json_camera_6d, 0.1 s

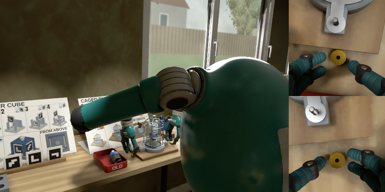R 160 255 1275, -19 98 9, -49 -17 86, 31, tips 0 -25 146, 12 24 146, -12 24 147. L -65 276 1099, 12 95 30, 60 18 -78, 32, tips 0 25 146, 12 -24 147, -12 -24 146. Base. Camera 512, 3 -98 -19
{"right": {"position": [0.160, 0.255, 1.275], "rotation": [-0.852, -0.120, -0.509, -0.488, -0.171, 0.856], "gripper": 0.031, "thumb": [0.000, -0.025, 0.146], "index": [0.012, 0.024, 0.146], "middle": [-0.012, 0.024, 0.147]}, "left": {"position": [-0.065, 0.276, 1.099], "rotation": [0.790, -0.273, 0.549, 0.602, 0.176, -0.779], "gripper": 0.032, "thumb": [0.000, 0.025, 0.146], "index": [0.012, -0.024, 0.147], "middle": [-0.012, -0.024, 0.146]}, "base": [0.000, 0.000, 0.000]}

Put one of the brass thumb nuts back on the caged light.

{"right": {"position": [0.160, 0.255, 1.275], "rotation": [-0.852, -0.121, -0.509, -0.488, -0.171, 0.856], "gripper": 0.031, "thumb": [0.000, -0.025, 0.146], "index": [0.012, 0.024, 0.146], "middle": [-0.012, 0.024, 0.146]}, "left": {"position": [-0.063, 0.276, 1.099], "rotation": [0.779, -0.276, 0.562, 0.616, 0.174, -0.768], "gripper": 0.032, "thumb": [0.000, 0.025, 0.145], "index": [0.012, -0.024, 0.147], "middle": [-0.012, -0.024, 0.147]}, "base": [0.000, 0.000, 0.000]}
